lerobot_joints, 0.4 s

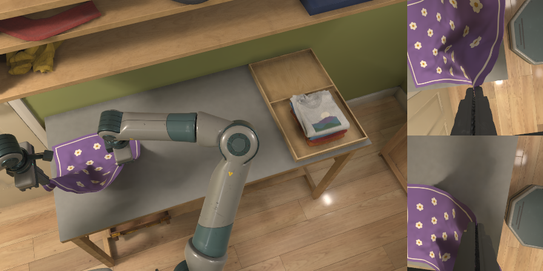R joints 138 34 -110 110 -56 84 -21, 511 -146 1117, 10 0 -99, -99 1 -10, 3. L joints 129 32 -96 108 120 -93 -16, 508 123 1135, 11 0 -99, -99 1 -11, 2. Torso joints 594. Base. Camera -59 -235 2191, 47 -14 -87, -30 -95 -1
{"right_j1.pos": 137.7, "right_j2.pos": 33.5, "right_j3.pos": -110.0, "right_j4.pos": 110.3, "right_j5.pos": -56.4, "right_j6.pos": 83.6, "right_j7.pos": -20.8, "right_grip.pos": 2, "left_j1.pos": 129.5, "left_j2.pos": 32.2, "left_j3.pos": -96.1, "left_j4.pos": 107.8, "left_j5.pos": 120.2, "left_j6.pos": -92.8, "left_j7.pos": -15.7, "left_grip.pos": 2, "t1.pos": 594.4, "forward.pos": 0.0, "left.pos": 0.0, "turn_left.pos": 0.0}

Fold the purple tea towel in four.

{"right_j1.pos": 140.0, "right_j2.pos": 33.7, "right_j3.pos": -108.1, "right_j4.pos": 109.5, "right_j5.pos": -52.8, "right_j6.pos": 87.0, "right_j7.pos": -20.8, "right_grip.pos": 0, "left_j1.pos": 131.7, "left_j2.pos": 32.2, "left_j3.pos": -94.2, "left_j4.pos": 107.1, "left_j5.pos": 123.7, "left_j6.pos": -95.3, "left_j7.pos": -15.2, "left_grip.pos": 3, "t1.pos": 594.4, "forward.pos": 0.0, "left.pos": 0.0, "turn_left.pos": 0.0}
